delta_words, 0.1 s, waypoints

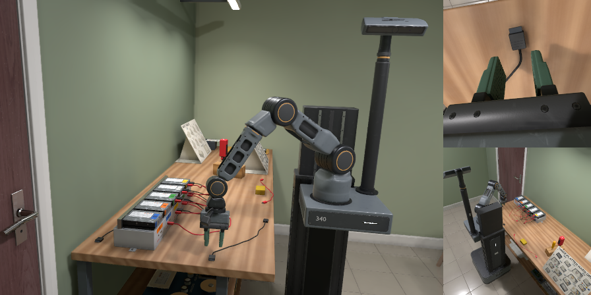R -8 546 1060, -1 98 -18, -100 0 10, 37. Base. Camera 598, 1 20 98, 100 -3 0

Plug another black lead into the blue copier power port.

R left 1 down 8 near 2 tipaway 0 close 7 B500500500
